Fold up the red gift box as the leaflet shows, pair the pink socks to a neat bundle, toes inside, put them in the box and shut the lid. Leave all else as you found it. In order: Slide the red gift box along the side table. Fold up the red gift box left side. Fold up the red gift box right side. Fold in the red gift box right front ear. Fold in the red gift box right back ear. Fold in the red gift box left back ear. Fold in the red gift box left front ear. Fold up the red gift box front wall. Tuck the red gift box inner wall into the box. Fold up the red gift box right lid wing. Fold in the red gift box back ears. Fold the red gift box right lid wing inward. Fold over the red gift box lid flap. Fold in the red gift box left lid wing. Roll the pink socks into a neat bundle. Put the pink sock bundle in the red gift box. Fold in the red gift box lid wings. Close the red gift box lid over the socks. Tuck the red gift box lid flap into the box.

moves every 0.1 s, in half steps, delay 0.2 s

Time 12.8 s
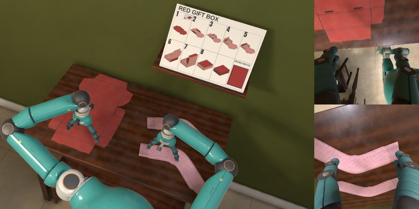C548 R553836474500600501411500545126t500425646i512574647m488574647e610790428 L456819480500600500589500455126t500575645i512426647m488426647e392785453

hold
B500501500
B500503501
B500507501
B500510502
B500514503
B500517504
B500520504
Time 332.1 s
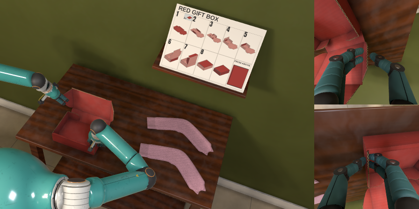C548 R473850489495596528406486530000t500492645i512506646m488507646e529808421 L423828535535587535429501570014t500516645i512485646m488485646e334751498

L497500497e497492497
hold
L498504499
Rt500514493i500489494m500486493 L500494500500500500500t500504500i500495500m500496500
Rt500505498i500496498m500495498 L495496494t500513500i500487500m500487500
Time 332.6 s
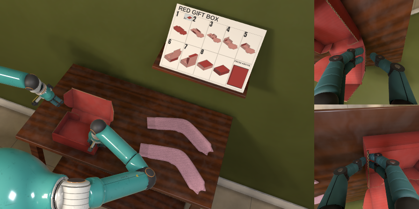C548 R473851488495596528406486530000t500492645i512506646m488507646e529808421 L419828532535587534430500572014t500516645i512485646m488485646e329750496

Rt500499500i500501500m500501500 L492492491t500520500i500480500m500480500
Rt500498500i500502500m500502500 L486488483
Rt500497500i500503500m500503500 L482484478
Rt500496500i500504500m500504500 L482484478
R500498500t500487499i500512500m500511499 L482482478
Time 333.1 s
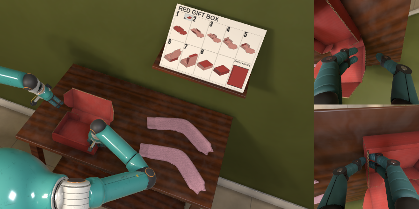C548 R473850489495596528406486530001t500490646i512508646m488509647e529808421 L417826530535587534430500572047t500533646i512469647m488469647e327749495

R500486500t500481500i500519501m500519500 L485482474
R500472500t500477500i500523501m500523500 L485482474498498501500
R500462500t500484500i500517500 L487484475494496505500
R499456502 L489484476492494506500
R501444502501494498500 L490482476491494508500
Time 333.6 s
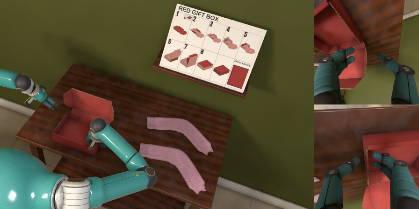C548 R473847489495596528406486530036t500472646i512525647m488526647e529807422 L412821524535587534430500571055t500537645i512465647m488464646e321746492

R502432501499486496500m500501500 L490484478491494508500
R506428502497480495500 L490484478491494508500
R510434503498474493500 L490484478492494506500
R514438502500472494500 L490484478492494506500
R516440501500470494500 L490484478491494508500e507484496
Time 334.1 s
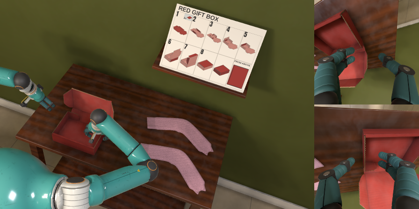C548 R474830489494596527403489519055t500463646i512535646m488535647e530796427 L409816517527592529426501567055t500537645i512465647m488464646e321742490

R518444501498470493500 L490484478491494508500e510480495
R522448503498472493500 L491486481491494508500
R527456502498472493500e512454495 L491488481491492508500
R529460502500472492500e516446488 L493486481492492506500
R527470502500478494500e512460489 L494488484494496505500
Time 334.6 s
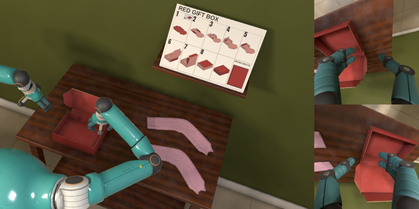C548 R479814489493597525400495492055t500463646i512535646m488535647e533785427 L406812511518596523422500562055t500537645i512465647m488464646e322738489

R518480501499484496500 L495492490494498505500
R510490501499490498500 L497496495497498503500
hold
hold
hold
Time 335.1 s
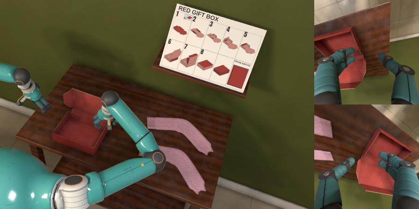C548 R483808489494597523403500476055t500463646i512535646m488535647e535780425 L404810508514597519420500559055t500537645i512465647m488464646e323737488

hold
hold
R500502500
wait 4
B500497500
B501494500
B501491500
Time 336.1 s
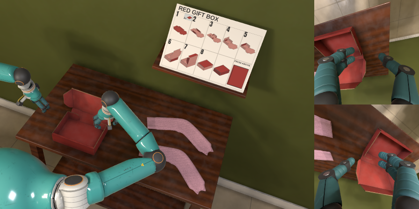C548 R484809489494597523403500476055t500463646i512535646m488535647e535780425 L404810508514597519420500559055t500537645i512465647m488464646e323737488

B502489500
B502486500
B502483500
B502480500
B503478500
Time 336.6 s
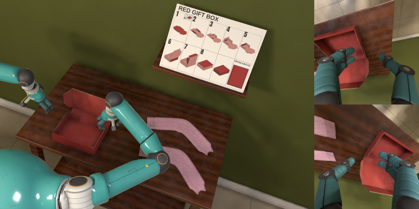C548 R488809488494597523403500476055t500463646i512535646m488535647e540780424 L409810507514597519420500559055t500537645i512465647m488464646e328737487

B504475500
B504473501
B504471501
R501500498 B504469500
B504467500
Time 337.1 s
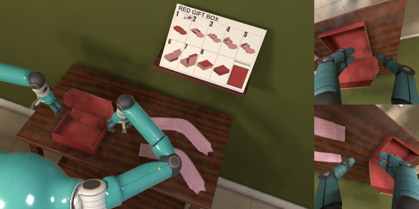C548 R501809486494597523403500476055t500463646i512535646m488535647e552780422 L421810504514597519419500559055t500537645i512465647m488464646e340737485

B505465500
B505464500
B505463500
B505462501
B505462501
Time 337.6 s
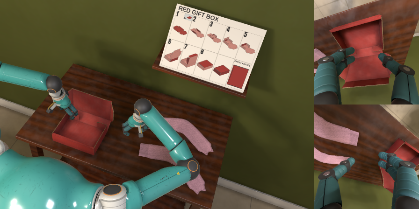C548 R519809482494597523403500476055t500463646i512535646m488535647e570780418 L439810501514597519419500559055t500537645i512465647m488464646e358737481

B505461500
B505460500
B506460500
B506460501
B505460500
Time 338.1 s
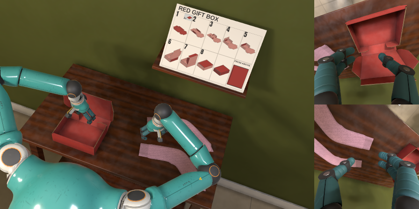C548 R539809478494597523403500476055t500463646i512535646m488535647e591780414 L460810496514597519419500559055t500537645i512465647m488464646e378737477

B505461500
B505462500
B505462501
B505463501
B505465500
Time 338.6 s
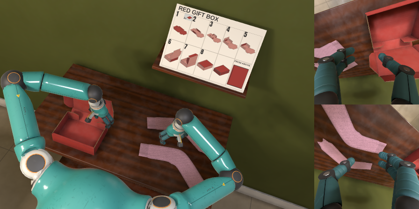C548 R560809474494597523403500476055t500463646i512535646m488535647e612780410 L481810492514597520419500559055t500537645i512465647m488464646e399737473

B504467500
B504468500
B504470500
B504472500
B504475501
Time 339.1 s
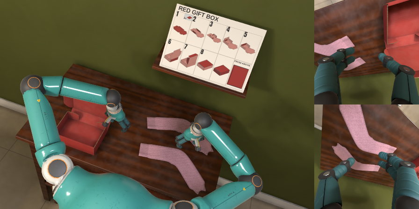C548 R578809470494597523403500476055t500463646i512535646m488535647e630780406 L499810489514597519419500559055t500537645i512465647m488464646e418737469

B503477501
B503479500
B502482500
B502485500
B502487500
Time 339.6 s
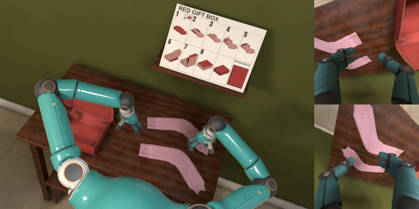C548 R592809468494597523403500476055t500463646i512535646m488535647e643780404 L512810486514597519419500559055t500537645i512465647m488464646e431737466

B501490500
B501493500
B501496500
hold
hold
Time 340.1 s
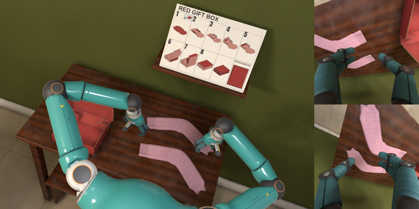C548 R598809466494597523403499476055t500463646i512535646m488535647e650780403 L519810485514597520419500559055t500537645i512465647m488464646e437737465

hold
hold
hold
hold
R500510500 L500510500e495526509
R500526500498500501500e502532507 L500526500498500501500e494560521
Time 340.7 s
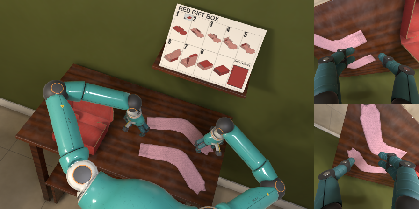C548 R598809466494597523403500476055t500463646i512535646m488535647e650780403 L519810485514597520419500559055t500537645i512465647m488464646e437737465

R500542500e502554513 L499542502e492588527
R499550502e502564513 L499548502e492600527
R500552500e503562509 L500552500e492598525
R500546500e503554509 L500548500e496584520
R500542500e503552509 L500542500e499576516
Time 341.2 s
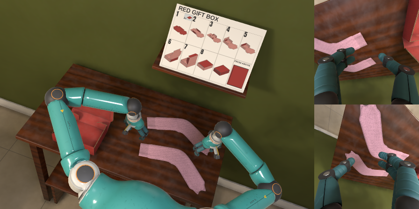C548 R598817466493597521403499476055t500463646i512535646m488535647e651790405 L519818485513598518419500559055t500537645i512465647m488464646e436754470

R500536500e502548509 L500536500e500570515
R500534500e502544507 L500538500e500564513
R500534500e502542507 L500536500e503562511
R500536500e502542507 L500534500e503564511
R500538500e503544505 L500538500502500501500e503568511
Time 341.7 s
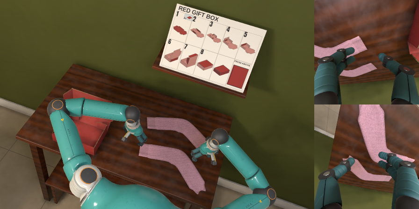C548 R598829466493597522403499476055t500463646i512535646m488535647e651804407 L519830485514597518419500559055t500537645i512465647m488464646e435774474

R500536500e503542505 L500538500e505570512
R500528500502500499500e502538507 L500530500e505566512
R500514500e500526506 L500516500e505556510
Le506530506
hold
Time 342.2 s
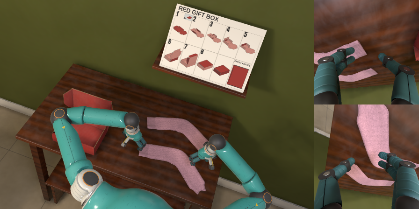C548 R598838466494597523403499476055t500463646i512535646m488535647e652815409 L519840485514597519419500559055t500537645i512465647m488464646e436792477

hold
L500502500
hold
R503502505498500499500 L506500506
R507502517496500499500e500482506 L515500519499500502500
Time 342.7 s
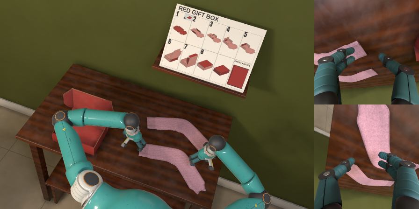C548 R598839466494597523403500476055t500463646i512535646m488535647e652816409 L519840485514597519419500559055t500537645i512465647m488464646e437796478

R511502533494500498500e502468509 L526502539497500503500
R518504545494500498500e492468519 L538504555494502505500
R520508552492498498500e487478523 L543506565493502504500
R519512556492498498500e484476526 L544510568493500504500
R517512555492500498500e481476530 L540512568494500505500
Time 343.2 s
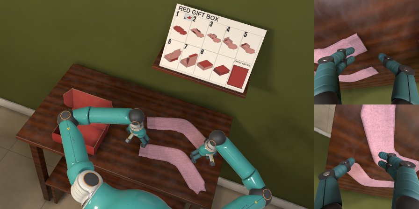C548 R601839473495598519403500476055t500463646i512535646m488535647e651811411 L524840492512598517420499559055t500537645i512465647m488464646e444798481

R517514553490500497500 L538512568494502505500
R517518553490498497500 L537514570493502504500
R515520553493498496500 L537516570492500506500
R516520551493500496500 L535518569494500506500
R516522551493500496500 L534520569494502505500
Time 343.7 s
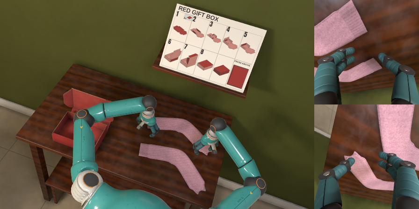C548 R606843487496599510403499474055t500463646i512535646m488535647e645807420 L536843511507599509420500560055t500537645i512465647m488464646e460801486

R515528548493498496500 L531526570494502505500
R511534547492498498500 L529532569494502505500
R509532540494500498500 L523534561497500503500
R506526529496500499500 L515528546499500504500
R504516516499500498500 L508516528499500502500
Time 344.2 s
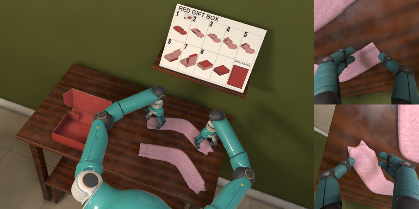C548 R610849500499600502404499473055t500463646i512535646m488535647e634808431 L545850529502600501421501561055t500537645i512465647m488464646e482802486

R502508507 L505506512
hold
hold
R500500500
hold
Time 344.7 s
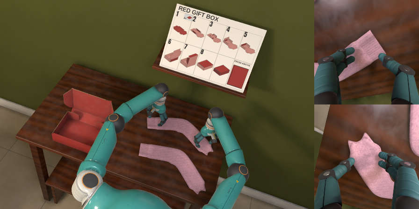C548 R611853505500600500404500473055t500463646i512535646m488535647e630809434 L547854536500600500421500561055t500537645i512465647m488464646e492802484

hold
R500500500500506500500 L500500500500496500500
R500500500500516500500 L500502500500492500500
R498502499500526500500 L500502500500486500500
R498502499500532500500 L502502501500482500500
R500502500500534500500 L502502501500480500500
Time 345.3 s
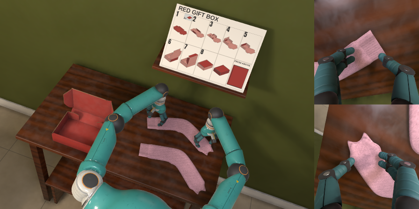C548 R611853505500600500402500478055t500463646i512535646m488535647e630809434 L547854536500600500419500559055t500537645i512465647m488464646e492802484

R500502500500534500500 L502502501500480500500
R500504500500536500500 L500502500500480500500
R500504500500536500500e499498502 L500502500500480500500
R500502500500534500500 L500502500500480500500
R500500500500534500500 L502502501501480498500
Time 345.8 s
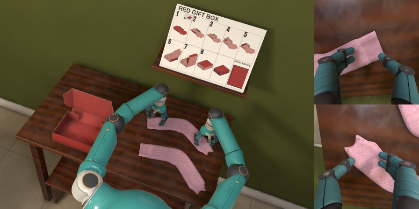C548 R611854505500600500401500510055t500463646i512535646m488535647e630810434 L547855536500600500410500543055t500537645i512465647m488464646e493803484

R500502500500534500500 L502504501500480500500
R498502499500536500500 L500502500500480500500
R498502499500536500500 L501502498500480500500e496494501
R500502500500534500500 L500502500500480500500
R500502500500534500500 L500502500500480500500
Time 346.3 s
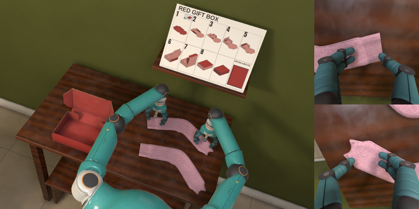C548 R611855505500600500411500545055t500463646i512535646m488535647e630811434 L547855536500600500403500524055t500537645i512465647m488464646e493803484

R500502500500534500500 L502502501500480500500
R500504500500534500500 L500504500500480500500
R500504500500534500500 L502502501500480500500
R500502500498528499500 L500502500500484500500
R498500499500520500500 L500500500501490498500
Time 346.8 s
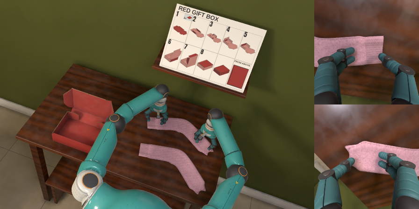C548 R611855505500600500427500569055t500463646i512535646m488535647e630812434 L548856536500600500400500507055t500537645i512465647m488464646e493803484

R498500499501510498500 L500502500500494500500
hold
R500500500500500500500
hold
hold
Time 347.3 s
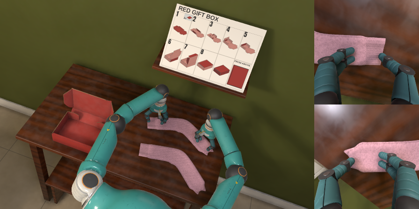C548 R610855504500600500439500579055t500463646i512535646m488535647e629812434 L548856536500600500400500498055t500537645i512465647m488464646e494803484

R500504500 L500502500
R500506500 L500504500
R500506500 L500506500
R500506500 L500506500
R500508500 L500508500
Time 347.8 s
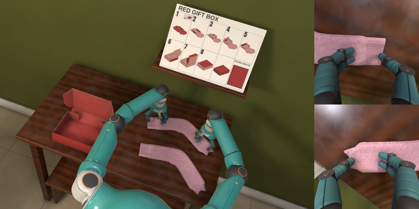C548 R610856504500600500439500579055t500463646i512535646m488535647e629813434 L548857536500600500400500498055t500537645i512465647m488464646e493803484

R500508500 L500506500
R500508500 L500506500
L500506500
Ri500501501 L500508500
L499508502
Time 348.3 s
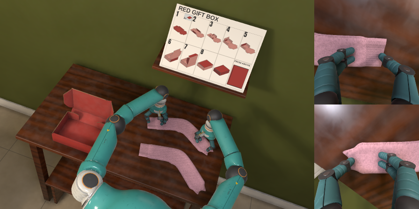C548 R610857505500600501439500579054t500463646i512535646m488535646e630813434 L548858536500600500400500498055t500537645i512465647m488464646e493804484

Ri500502501m500501501
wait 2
R500508500t500505500i500495500m500495500 L500506500t500495500i500505500m500505500
R499508502 L502508501
R497508503t500505500i500495500m500495500 L504508501t500495500
R499508504t500505500i500495500m500495500 L506508502t500495500i500504500m500505500
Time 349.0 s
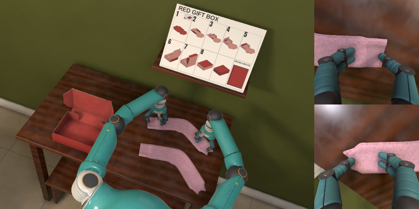C548 R610857505500600501439499579049t500466646i512533647m488533647e629813434 L548859536501600500400501498050t500534646i512467646m488467646e493805484

R499508504t500505500i500495500m500495500 L506508502t500495500i500504500
R498508506t500505500i500495500m500495500 L506508500t500495500i500504500m500504500
R498508506t500505500i500495500m500495500 L506508502t500495500i500504501m500504501
R497508503t500505500i500495500m500495500 L506508502500500500500t500495500i500504501m500504501
R499508504t500505500i500496500m500496500 L506508500t500495500i500504500m500504500
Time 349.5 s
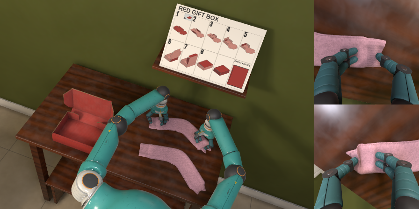C548 R609857506500600501439499579038t500472646i512527646m488528646e628813435 L549859536500600500400500498040t500529646i512472646m488472646e496804483

R499510504t500505500i500496500m500496500 L506508500t500495500i500505500m500505500
R499508504t500505500i500496500m500496500 L506508502t500495500i500505500m500505500
R499508504t500505500i500496501m500496501 L506508502t500495500m500505500
R498510506t500505500i500496501m500496501 L506508500t500495500i500504500m500505500
R498510506t500505500i500496500m500496500 L506508500t500495500i500504500m500505500
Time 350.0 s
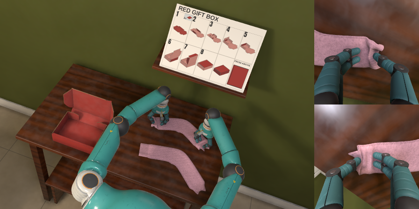C548 R608857507500600500439499579026t500479646i512522646m488522646e627813436 L551859536500600500400500498027t500523645i512478646m488478646e498804483

R499508504t500505500i500495500m500495500 L506508502t500495500i500504500m500505500
R499508504t500505500i500496500m500496500 L506508502t500495500i500504500m500505500
R496508505t500505500i500496500m500496500 L506508500t500495500i500504500m500505500
R496508505t500505500i500496500m500496500 L506508502t500495500i500504500m500505500
R498510506t500505500i500496501m500496501 L506508502t500496500i500504500m500505500
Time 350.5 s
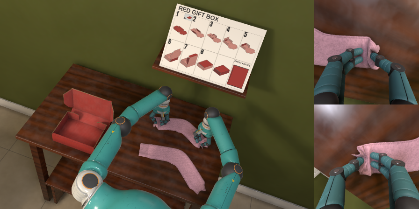C548 R607857508500600500439500579012t500486646i512515646m488516646e625812437 L552859536500600500400500498015t500516645i512484646m488485646e500804482

R498508506t500505500i500496501m500496501 L508508500t500496500i500504500m500505500
Rt500505500i500496501m500496501 Lt500496500i500504500m500505500
R499510502t500505500i500495500m500495500 Lt500496500m500505500
Rt500506500i500495500m500495500 Lt500498500i500504500m500505500
Rt500502499i500494500m500494500 Lt500501500m500506500
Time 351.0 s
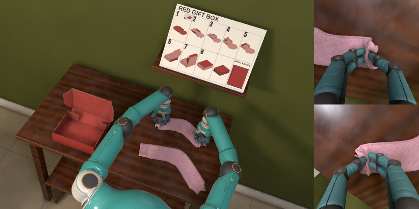C548 R607857509500600500439500579002t500491646i512510647m488511647e623812438 L554859536500600500400500498004t500511645i512489646m488490647e503804481

R502510501i500493499m500493499 L502508501i500504501m500506500
Rt500505498i500497499m500497499 Li500504500m500506499
R502510499t500517493i500489495m500489495 L499508502i500505500m500506499
Rt500529484i500481490m500481490 Li500506499m500502499
Rt500535477i500474485m500474485 Li500506500
Li500503499m500502499
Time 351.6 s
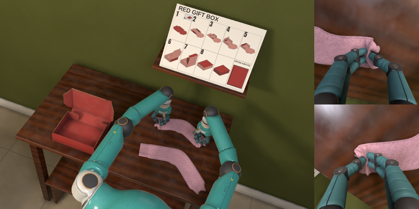C548 R606857510500600500439500579000t500491647i512508648m488508647e623812438 L554859536500600500400500498002t500513646i512493647m488495647e503803481

Lt500487494i500509495m500511495
Lt500476487i500517490m500520490
R501504498 L498504499t500468480i500523486m500526485
R499498496501500498500 L499496498502500501500
R497486489501500496500 L496486493504500501500m500524486
